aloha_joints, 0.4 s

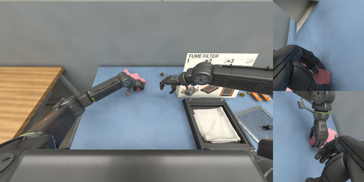R joints 109 66 -122 127 83 -37 7, 430 -172 153, 0 0 -100, 58 82 0, 39, tips 13 14 104, 17 65 105, 3 65 105, -11 66 102, -23 67 92. L joints 48 23 -66 88 52 -53 -24, 535 -14 16, 25 6 -97, -25 97 0, 31, tips 12 -18 104, 19 -64 106, 4 -61 105, -10 -61 102, -23 -62 92. Torso joints 773. Base. Head 0 55. Camera 125 -1 582, 57 0 -82, 0 -100 0
[0.838, 0.393, -1.154, 1.540, 0.908, -0.928, -0.426, 0.39, 0.012, -0.018, 0.104, 0.019, -0.064, 0.106, 0.004, -0.061, 0.105, -0.010, -0.061, 0.102, -0.023, -0.062, 0.092, 1.896, 1.159, -2.134, 2.215, 1.442, -0.642, 0.118, 0.48, 0.013, 0.014, 0.104, 0.017, 0.065, 0.105, 0.003, 0.065, 0.105, -0.011, 0.066, 0.102, -0.023, 0.067, 0.092, 0.773, 0.000, 0.000, 0.000, 0.001, 0.960]

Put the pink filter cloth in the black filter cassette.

[0.914, 0.354, -1.112, 1.371, 1.234, -1.034, -0.650, 0.53, 0.012, -0.012, 0.104, 0.017, -0.067, 0.106, 0.004, -0.067, 0.105, -0.010, -0.067, 0.102, -0.023, -0.068, 0.092, 1.897, 1.159, -2.134, 2.216, 1.442, -0.642, 0.118, 0.48, 0.012, 0.014, 0.104, 0.017, 0.065, 0.105, 0.003, 0.066, 0.106, -0.011, 0.066, 0.103, -0.023, 0.066, 0.092, 0.773, 0.000, 0.000, 0.000, 0.001, 0.960]
